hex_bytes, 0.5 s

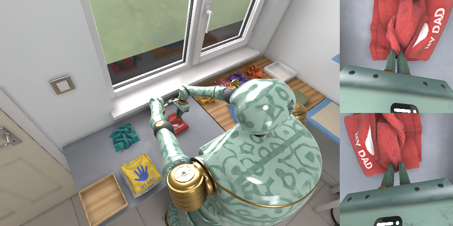R 109 1008 756, -12 97 -21, -57 11 82, 14. L 8 1008 690, 22 98 3, 53 -10 -84, 7. Base. Camera 1049, 4 79 61, 100 -5 0

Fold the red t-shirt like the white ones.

7FB8A97D06737EA7FDA3A7F87587D79978027F4A2E800800800
